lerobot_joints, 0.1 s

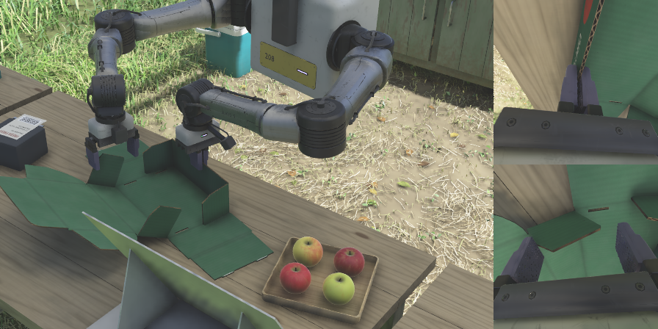R joints 87 20 -90 78 87 -89 -27, 604 -69 894, 2 0 -100, -100 8 -2, 94. L joints 89 29 -95 111 88 -85 -13, 455 68 880, -1 0 -100, 99 -10 -1, 3. Torso joints 231. Base. Camera 1420 1267 1846, -58 -62 -54, -74 68 1
{"right_j1.pos": 87.5, "right_j2.pos": 19.6, "right_j3.pos": -89.7, "right_j4.pos": 78.1, "right_j5.pos": 87.0, "right_j6.pos": -88.6, "right_j7.pos": -26.9, "right_grip.pos": 100, "left_j1.pos": 89.3, "left_j2.pos": 28.6, "left_j3.pos": -95.3, "left_j4.pos": 111.5, "left_j5.pos": 87.8, "left_j6.pos": -85.0, "left_j7.pos": -12.9, "left_grip.pos": 3, "t1.pos": 231.1, "forward.pos": 0.0, "left.pos": 0.0, "turn_left.pos": 0.0}

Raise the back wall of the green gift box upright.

{"right_j1.pos": 88.0, "right_j2.pos": 22.4, "right_j3.pos": -90.2, "right_j4.pos": 87.4, "right_j5.pos": 88.3, "right_j6.pos": -89.1, "right_j7.pos": -20.4, "right_grip.pos": 100, "left_j1.pos": 88.9, "left_j2.pos": 28.5, "left_j3.pos": -95.7, "left_j4.pos": 111.6, "left_j5.pos": 86.9, "left_j6.pos": -84.6, "left_j7.pos": -11.4, "left_grip.pos": 4, "t1.pos": 232.5, "forward.pos": 0.0, "left.pos": 0.0, "turn_left.pos": 0.0}
